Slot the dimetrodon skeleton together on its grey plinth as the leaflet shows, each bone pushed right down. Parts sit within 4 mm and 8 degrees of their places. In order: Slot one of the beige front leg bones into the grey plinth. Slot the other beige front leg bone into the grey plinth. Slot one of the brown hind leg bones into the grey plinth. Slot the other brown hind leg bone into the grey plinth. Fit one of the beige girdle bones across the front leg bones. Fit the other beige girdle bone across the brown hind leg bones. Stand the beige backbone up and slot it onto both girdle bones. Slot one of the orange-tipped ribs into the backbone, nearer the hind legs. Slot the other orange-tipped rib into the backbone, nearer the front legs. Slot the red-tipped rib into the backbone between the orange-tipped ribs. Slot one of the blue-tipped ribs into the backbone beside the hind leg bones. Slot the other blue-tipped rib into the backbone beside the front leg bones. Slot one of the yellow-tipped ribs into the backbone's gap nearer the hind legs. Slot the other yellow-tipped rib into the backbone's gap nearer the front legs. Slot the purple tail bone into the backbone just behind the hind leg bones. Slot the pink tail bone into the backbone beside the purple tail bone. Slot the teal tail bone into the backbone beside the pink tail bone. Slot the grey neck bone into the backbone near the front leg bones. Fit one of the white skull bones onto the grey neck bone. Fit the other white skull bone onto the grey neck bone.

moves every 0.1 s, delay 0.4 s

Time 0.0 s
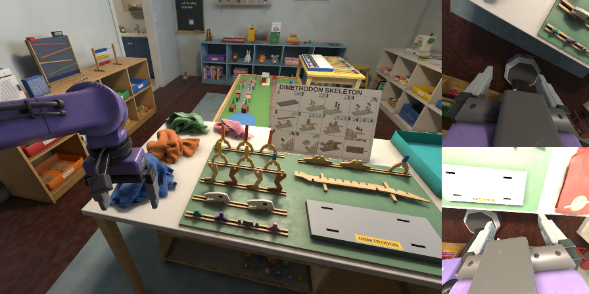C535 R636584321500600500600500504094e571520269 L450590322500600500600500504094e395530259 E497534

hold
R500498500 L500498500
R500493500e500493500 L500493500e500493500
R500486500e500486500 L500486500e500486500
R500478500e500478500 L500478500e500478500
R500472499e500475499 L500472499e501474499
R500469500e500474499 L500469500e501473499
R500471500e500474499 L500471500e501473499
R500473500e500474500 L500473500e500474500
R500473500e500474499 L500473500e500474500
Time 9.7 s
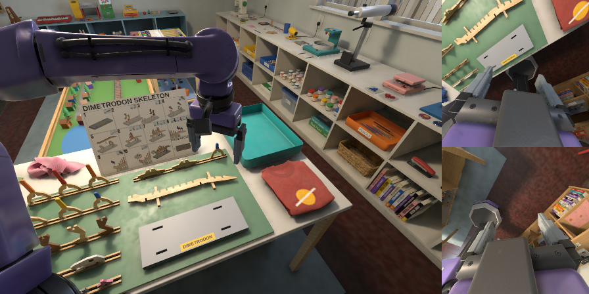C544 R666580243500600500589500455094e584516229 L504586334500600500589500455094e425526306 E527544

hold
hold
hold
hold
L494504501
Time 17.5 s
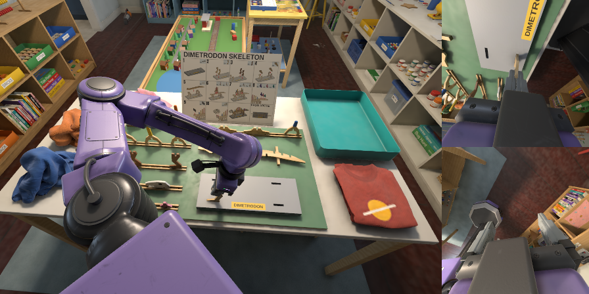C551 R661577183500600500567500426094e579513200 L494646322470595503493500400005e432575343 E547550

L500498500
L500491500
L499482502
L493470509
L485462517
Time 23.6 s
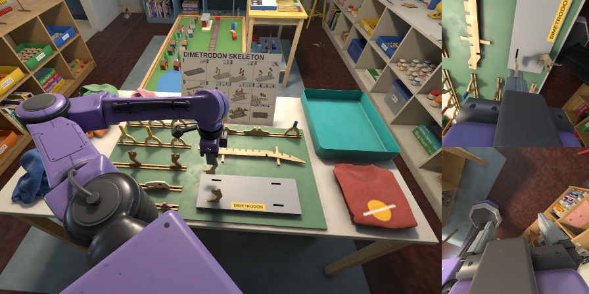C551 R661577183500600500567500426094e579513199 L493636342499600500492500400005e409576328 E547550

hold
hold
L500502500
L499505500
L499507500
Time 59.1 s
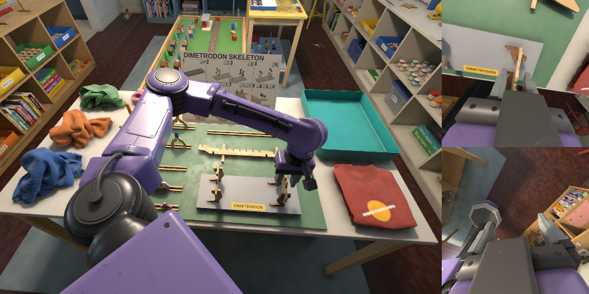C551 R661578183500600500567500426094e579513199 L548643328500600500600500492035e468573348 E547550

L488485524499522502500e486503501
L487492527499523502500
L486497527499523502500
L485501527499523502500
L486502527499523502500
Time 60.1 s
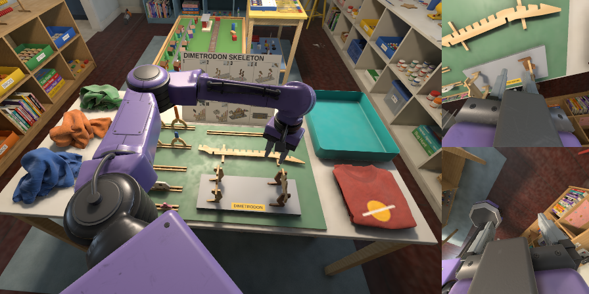C551 R661578183500600500567500426094e579513200 L540631345496600498582502442035e459571349 E547550

L486512525499523501525e494507499
L487513524499523502500e495509499
L487515523499523502500
L487516523499523502500
L487518522499523501500
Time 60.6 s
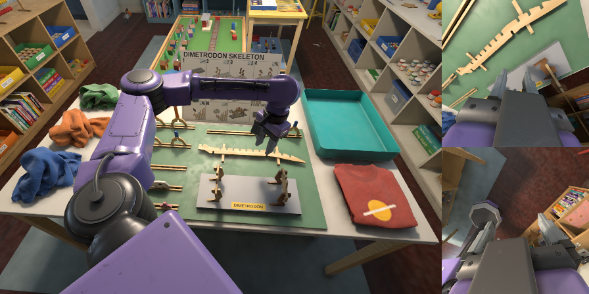C551 R661577183500600500567500426094e579513199 L534634356493600498557502418035e454574348 E547550

L488520521499523501500
L489522519499523501500
L490525517500522502500
L492529514500520501500e501515499
L494534512500515501500
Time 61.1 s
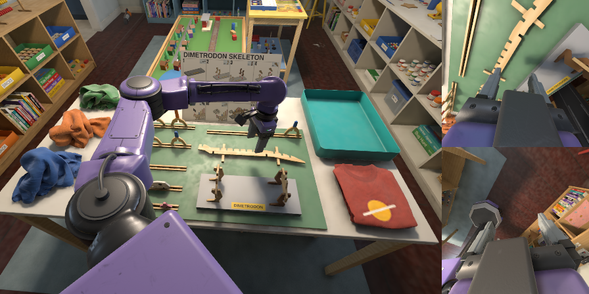C551 R661577183500600500567500426094e579513199 L528641367490600499525501403060e452578348 E547550

L496534508500510500500
L498528504500505500500
L499518501
hold
hold
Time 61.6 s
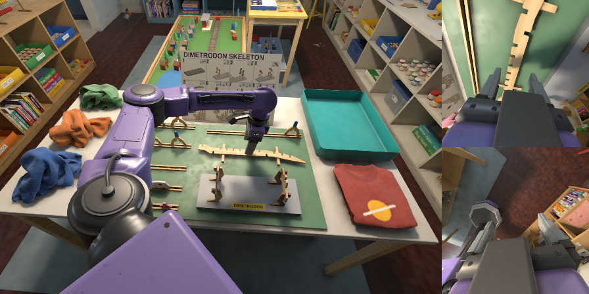C551 R661577183500600500567500426094e579513199 L524654373488599501495500400060e452583348 E547550

L500500500
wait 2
L500505500
L500511500
L499515500
L500514501
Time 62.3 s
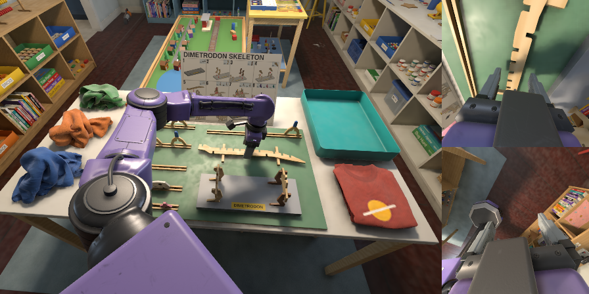C551 R661577183500600500567500426094e579513199 L524660374488599501492500400060e453585347 E547550

L500511501
L500507500
hold
L500501500
hold
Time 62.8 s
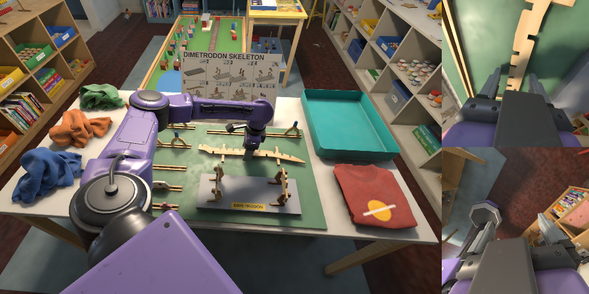C551 R661577183500600500567500426094e579513199 L524665374488599501492500400060e454587347 E547550

L500500500500500500460
L500500500500500500460
L500500500500500500460
L500500500500500500490
L500495500500500500490
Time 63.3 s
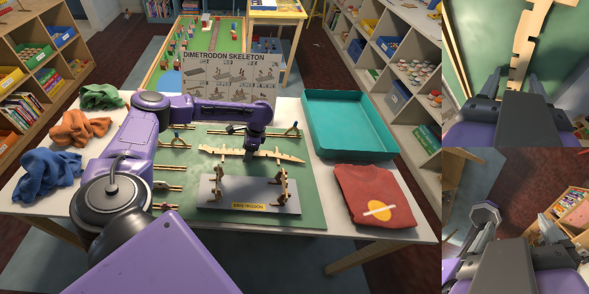C551 R661577183500600500567500426094e579513199 L524666374488599501492500400058e454587347 E547550

L500488500500500500490
L500478499503500500500e492494500
L500469496508500500500e488491500
L501464494514500499500
L501465493519500499500
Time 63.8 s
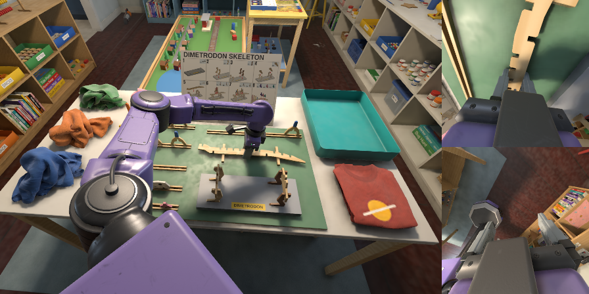C551 R661577183500600500567500426094e579513199 L524665374488599501492500400029e454587347 E547550

L502469491521500499500
L502471490523500499500
L502471488523500499500
L502472486523500499500
L502473484522500499500e502499500
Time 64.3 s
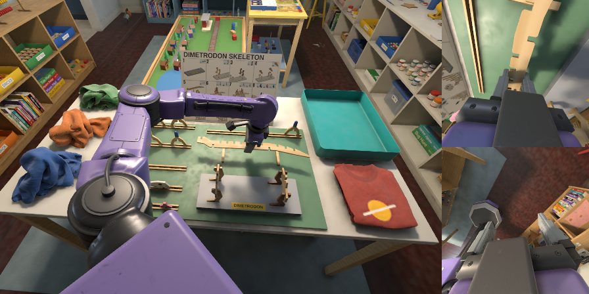C551 R661577183500600500567500426094e579513199 L524652372490598519492518402029e449583347 E547550

L503474483523500498500e505499501
L503476482523500498500e508498502
L503477481523500498500e515498502
L503477479522500499500
L503478477523500499500
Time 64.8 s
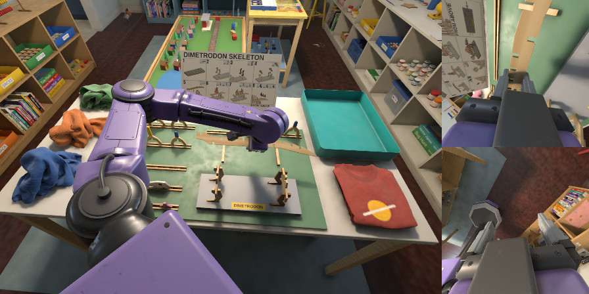C551 R661577183500600500567500426094e579513199 L525640366492586551493550414029e447580347 E547550

L503480476523500499500
Re500501500 L503482474523500499500e540479502
L505483473522500498500e554459498
L504485472522500499500e571435488
L503487472523499499500e588422470
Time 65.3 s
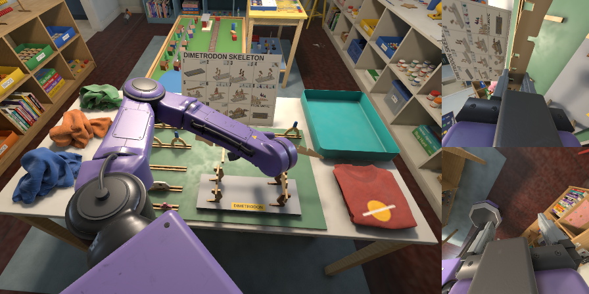C551 R661578183500600500567500426094e579513199 L526630357494563577495577437029e453579348 E547550

L501488473524498499500e599422447
L500492473524498499500e600437428
L500497473523498499500e594460414
L500506475521498499500e582485412
L500518478517498498500e566510423
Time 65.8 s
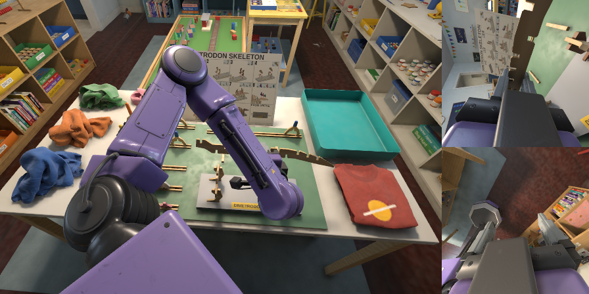C551 R661577183500600500567500426094e579513199 L528623344497534594497594466029e478560345 E547550

L500524484511499498500
L500524491
L500517497
hold
hold
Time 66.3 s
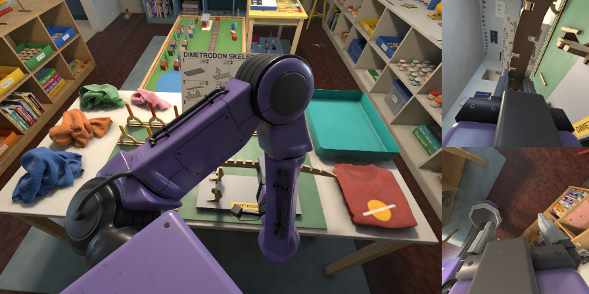C551 R661577183500600500567500426094e579513200 L528625334496502600499600498029e517545311 E547550

hold
hold
L500503499
L500506499500499501500
L500510499
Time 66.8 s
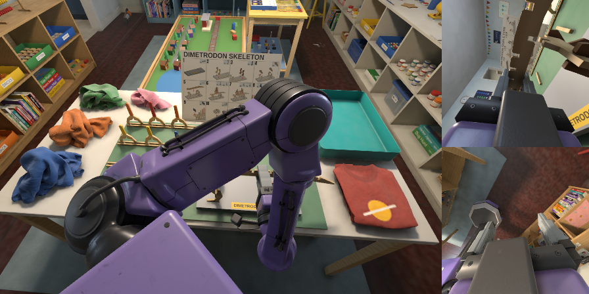C551 R661577183500600500567500426094e579513199 L529631332496500600500600500029e523551304 E547550

L500513499
L499515500e504515501
L500515500e503515503
L500513500
L499511500499500498500
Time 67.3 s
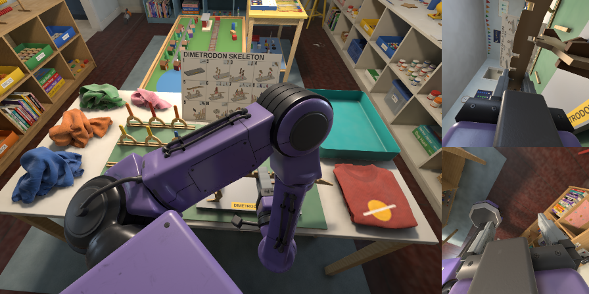C551 R661577183500600500567500426094e579513199 L529632332495500600499600500029e524553303 E547550

hold
hold
L500502500
hold
hold
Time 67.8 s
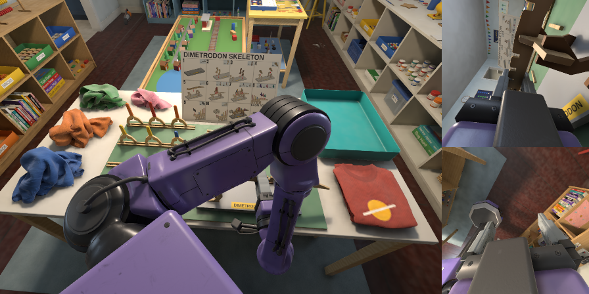C551 R661577183500600500567500426094e579513200 L529638332495499600499600501029e526559304 E547550

L500502500499500501519
hold
hold
hold
L499500496
L499500489
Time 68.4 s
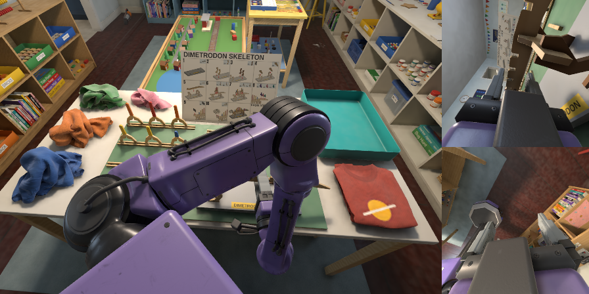C551 R661577183500600500567500426094e579513199 L529639332495500600500600500048e526559304 E547550

L500497483
L503492480499500500500
L510482483496500500500e496480497
L517468490492500500500e483466516
L520456499487500500500e468453532
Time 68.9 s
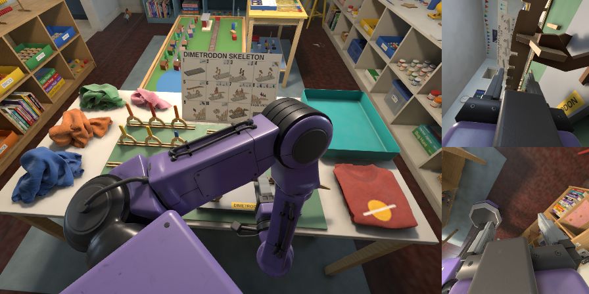C551 R661577183500600500567500426094e579513199 L529639331495500600499600500048e526559302 E547550

L518449507483501499500e453444539
L511448514480502499500e438446547
L503448519478502500500e423459557
L492452524478502500500e409477564
L481457529478501500500e398497564
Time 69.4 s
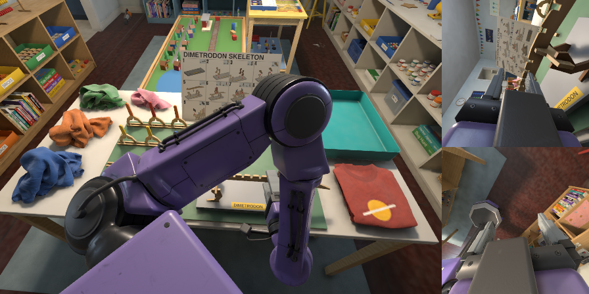C551 R661577183500600500567500426094e579513199 L534627325495512599499599488048e522549304 E547550

L471465533478501500500
L463473535478501500500
L458481535478501500500
L454487535478501500500e393555516
L452492534478501500500e401562502
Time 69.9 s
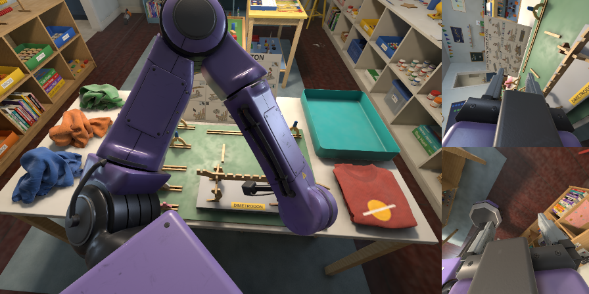C551 R661577183500600500567500426094e579513199 L532606334497544590498590456048e488533329 E547550

L451497534478501500500
L451501534478501500500
L451504533478501501500
L451506533478501501500
L451508533478501501500
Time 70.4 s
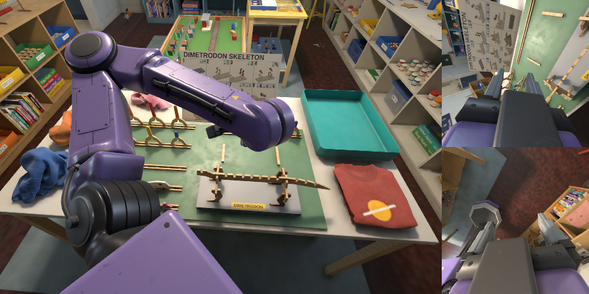C551 R661577183500600500567500426094e579513199 L514599349499572569497569428048e440552342 E547550

L451511533478501500487
L452513533477501500500
L453515534477501501500
L454515535478501501500
L455517536480501501500
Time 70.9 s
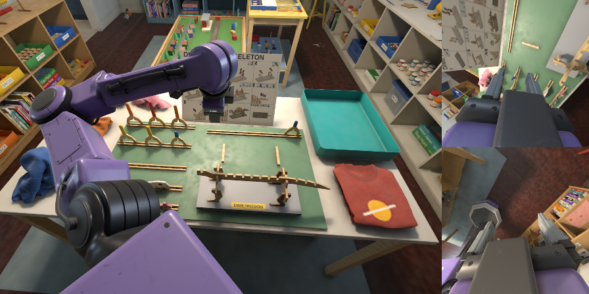C551 R661577183500600500567500426094e579513199 L493600364500591541495541409048e415574333 E547550

L456519538483501501500
L458522541487500501500
L459524544
L463527546
L467530548500500500500
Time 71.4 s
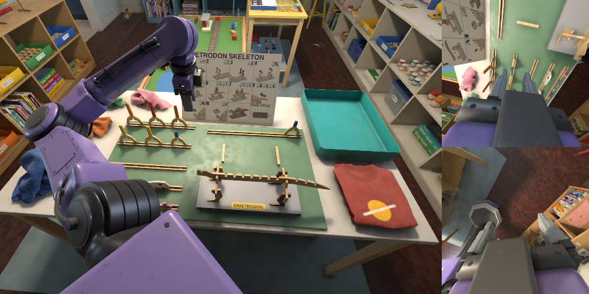C551 R661577183500600500567500426094e579513199 L473607379501600509493509401035e409582327 E547550

L474535548
L481541547
L489544539
L494545529
L498539517
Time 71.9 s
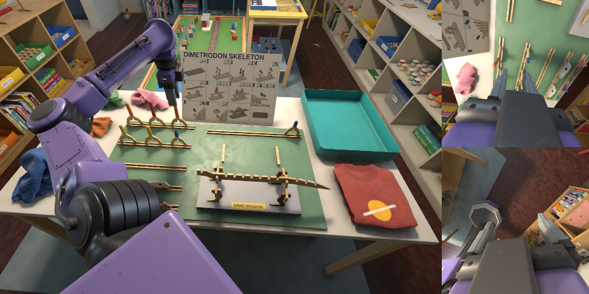C551 R661577183500600500567500426094e579513199 L457619399501600499492499400035e411580330 E547550

L500529508
L500518502
hold
hold
hold
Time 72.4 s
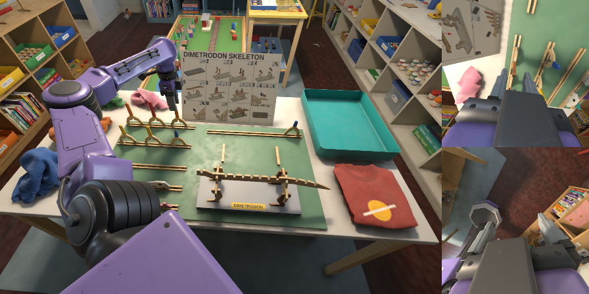C551 R661577183500600500567500426094e579513199 L452637412500600499492499400035e419573336 E547550

hold
hold
L501500500500500500465
hold
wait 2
L500499500
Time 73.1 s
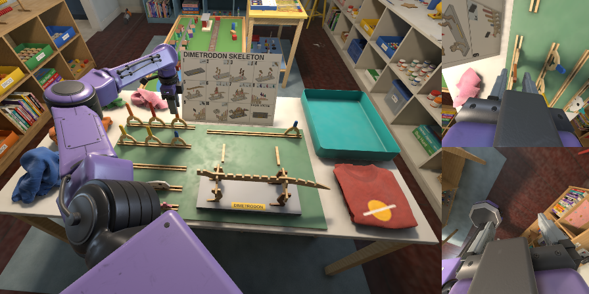C551 R661577183500600500567500426094e579513199 L453640413500600500492500400035e420573336 E547550

L500492500
L501483499500499500500
L504468493500497500500
L507457484500493500500
L513450476500487500500
L517451469500482501500
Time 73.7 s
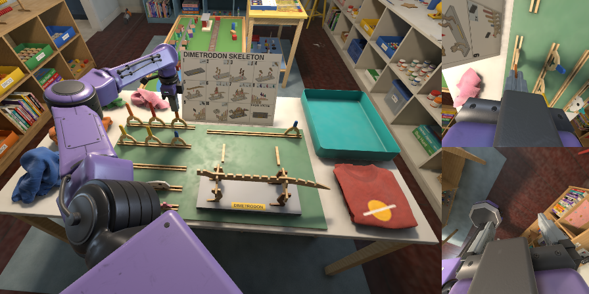C551 R661577183500600500567500426094e579513199 L453640413500600500492500400005e420573336 E547550

L522454465499479501500
L525458462499478500500
L528462460499478500500
L530465459499477500500
L533468458499477500500
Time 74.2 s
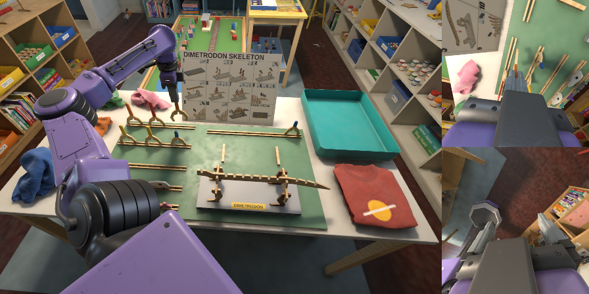C551 R661577183500600500567500426094e579513199 L456624407501600501503501400005e415576333 E547550

L535472457499477500500
L537475456499477500500
L539478455499477500500
L540481455499477500500
L541485455498477499500
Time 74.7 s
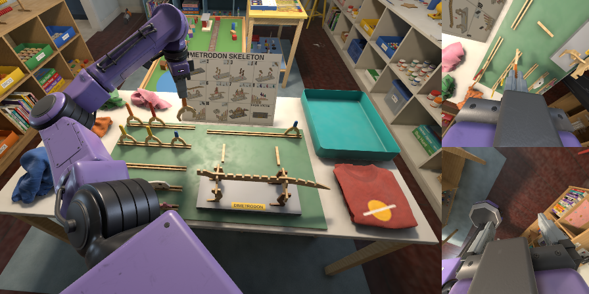C551 R661577183500600500567500426094e579513199 L469605388500600502539501408005e413577331 E547550

L542489455499477499500
L543492455499477499500
L544495455499477500500
L545499456499477500500
L546503457499477499500
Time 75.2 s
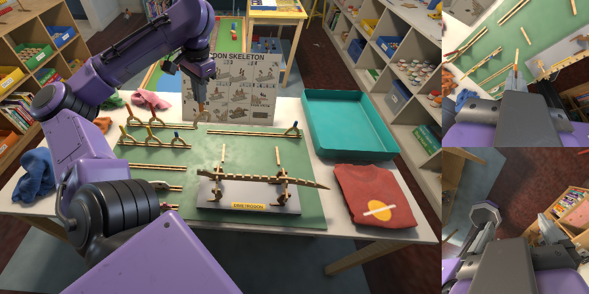C551 R661577183500600500567500426094e579513199 L485596369500600501568501427005e416572334 E547550

L546508457499477499500
L545513458499477499500
L544519460500477499500e535479510
L542527462500479499500
L540534465499482499500
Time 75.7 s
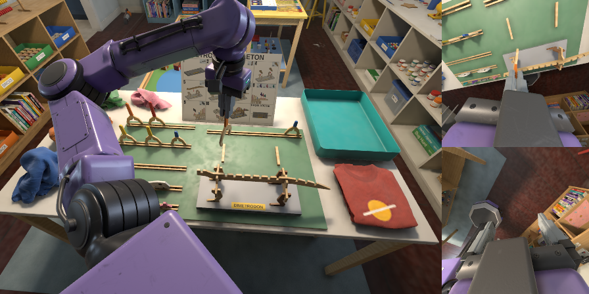C551 R661577183500600500567500426094e579513199 L504594350499600501589501454005e425562338 E547550

L531540473499487499500
L521541482499492499500
L511535491
L504525496
Le500509503
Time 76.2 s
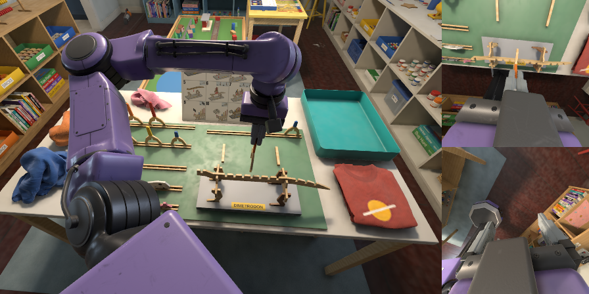C551 R661577183500600500567500426094e579513199 L523603333499600501599502485005e440552342 E547550

L500506499500500499500
hold
hold
hold
L499503500
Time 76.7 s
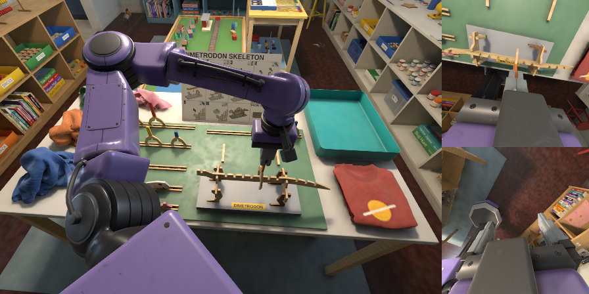C551 R661577183500600500567500426094e579513199 L529616329499600500600501492005e447553344 E547550

L498506500
L499510500
L499513500
L500514500
L500514500
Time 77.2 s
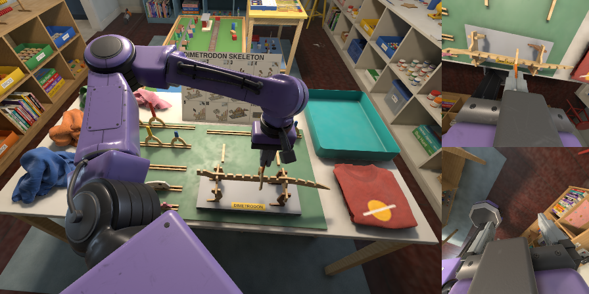C551 R661577183500600500567500426094e579513199 L529617329500600500600500492005e447554345 E547550

L500511500
L500509500
L500505500
hold
hold
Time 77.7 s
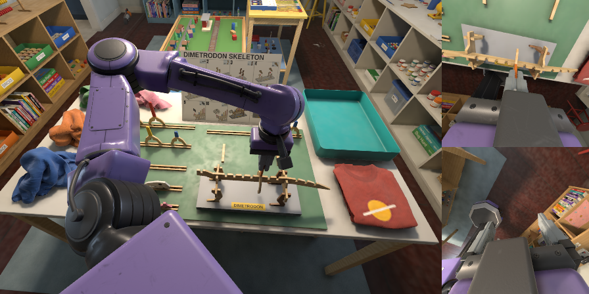C551 R661577183500600500567500426094e579513199 L528623329500600500600500492005e447556345 E547550

hold
L500502500500500500510
L499502500500500500508
hold
hold
L500498500
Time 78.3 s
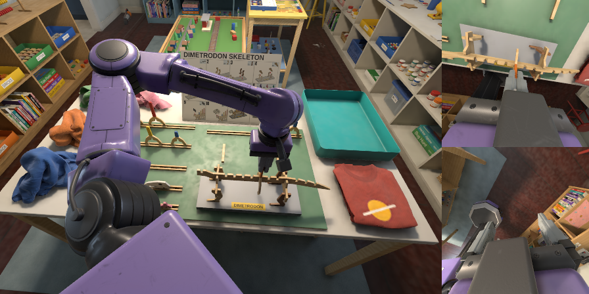C551 R661577183500600500567500426094e579513200 L529624329500600501600500492005e447557345 E547550

L500492500
L500484500
L495471504500501500500
L488461510500503500500
L475461520500506500500e470502492
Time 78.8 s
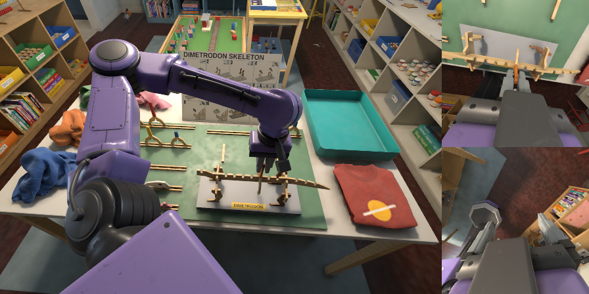C551 R661577183500600500567500426094e579513199 L528624329500600500600500492013e447557345 E547550

L463468529499510501500e461514491
L454480536499515501500e455525489
L449489539499519501500
L447496540500522501500
L446500540500522502500
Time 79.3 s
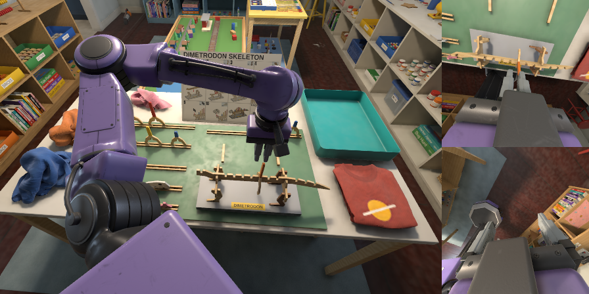C551 R661577183500600500567500426094e579513199 L526614331500600501599500490013e441554343 E547550

L446503539500522502500
L446505539500522502500
L445507539500522502500
L445507539500522502500
L445508538500522502500
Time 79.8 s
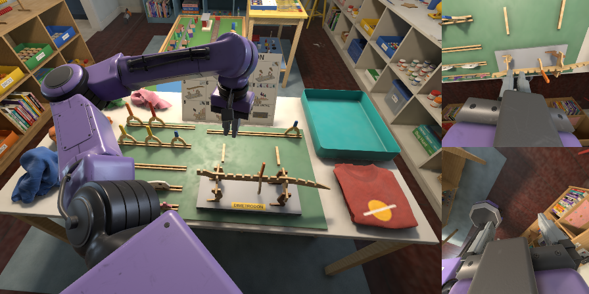C551 R661577183500600500567500426094e579513199 L504606348500600500593499462013e422567337 E547550

L445508538500522502500
L445509538500522502500
L444509538500522502500
L444510537500522502500e492512488
L444511537500522502522e494508491
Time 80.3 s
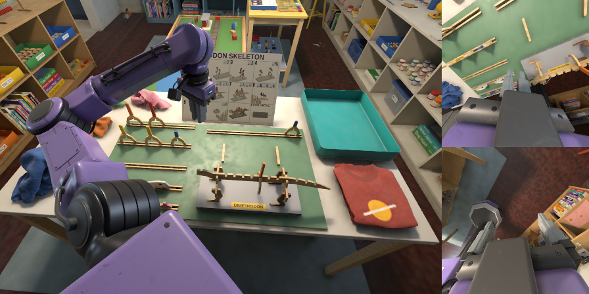C551 R661577183500600500567500426094e579513199 L480609365499600499575500434013e410581328 E547550

L444512537500522502500e496504494
L444512536500522501500e498505496
L444512536500522501500
L444513536500522501500
L444514536500522502500e506502506
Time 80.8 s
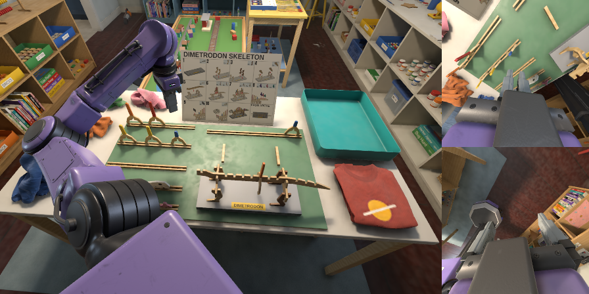C551 R661577183500600500567500426094e579513199 L456613382497600499549501413024e406588323 E547550

L444515535500521502500e507499508
L445517534501520502500
L446520534501518501500
L448525533501514501500e510480514
L451530530501509501500
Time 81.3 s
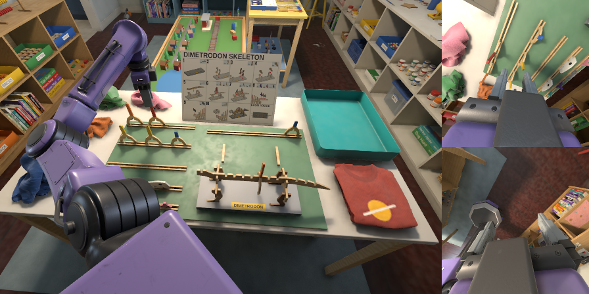C551 R661577183500600500567500426094e579513199 L433618398497600499518500402035e407590323 E547550

L460534523
L472535516
L484530510
L492521505502500502500
L496511503
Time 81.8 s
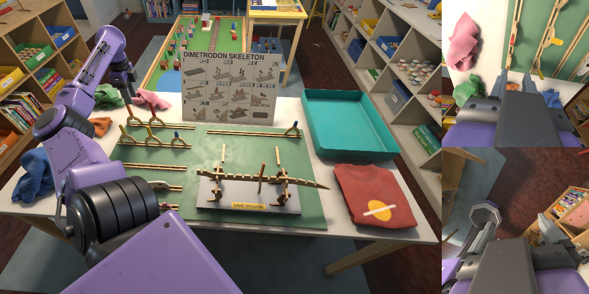C551 R661577183500600500567500426094e579513199 L411628412497600499494498400035e412583330 E547550

L498505501
hold
hold
hold
L500500500500500500465
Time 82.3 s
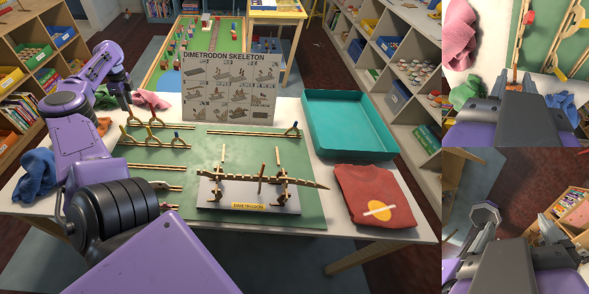C551 R661577183500600500567500426094e579513199 L403640416495600500492500400035e416577333 E547550

hold
hold
hold
L500498500
L500492500
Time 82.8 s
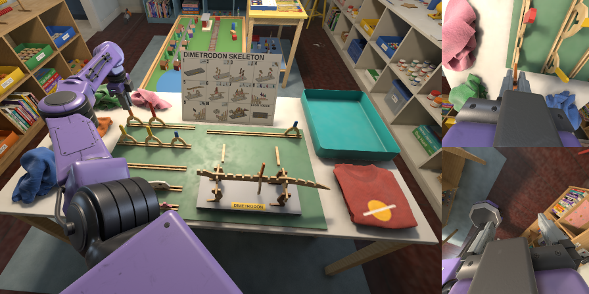C551 R661577183500600500567500426094e579513199 L403640417495600500492500400005e416577333 E547550

L502484499
L509472493500499500500
L517463485500496500500
L526457476500491500500
L532457468500485500500
L537461463499481500500
